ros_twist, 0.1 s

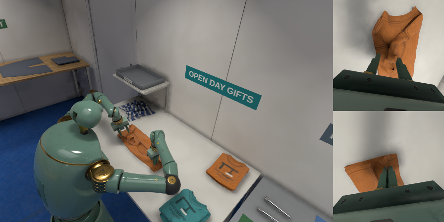R 478 -193 45, -5 0 -100, -100 -1 5, 3. L 451 133 80, 29 -3 -96, 92 -26 29, 44. Base. Camera -35 -826 997, 56 61 -56, 76 -65 5

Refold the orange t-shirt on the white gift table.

right_twist: {linear: {x: 0.034, y: 0.000, z: -0.031}, angular: {x: -0.03, y: 0.15, z: 0.00}}
right_gripper: {position: 0.001}
left_twist: {linear: {x: 0.000, y: 0.000, z: 0.000}, angular: {x: 0.00, y: 0.00, z: 0.00}}
left_gripper: {position: 0.044}
cmd_vel: {linear: {x: 0.000, y: 0.000}, angular: {z: 0.00}}
